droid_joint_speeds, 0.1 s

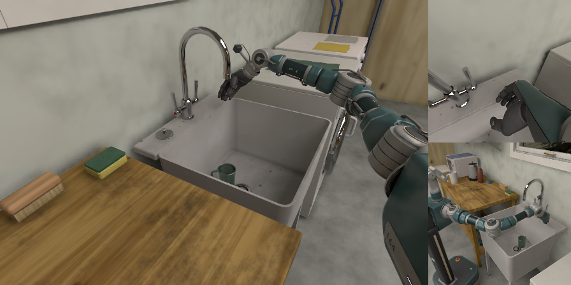R joints 106 92 -95 65 -84 58 -129, 493 -675 366, 48 45 -75, 44 -87 -23, 33, tips 15 22 124, 21 70 126, 4 70 125, -13 71 122, -27 73 109. Torso joints 505. Camera 383 300 812, 13 -81 -57, -99 -14 -2

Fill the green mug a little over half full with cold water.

[0.09, -0.80, 0.17, -1.20, 0.21, 0.35, -0.57, 0.67, -0.005, -0.026, 0.004, 0.000, 0.017, 0.004, 0.000, 0.000, 0.000, 0.000, 0.000, 0.000, 0.000, 0.000, 0.000, 0.000]
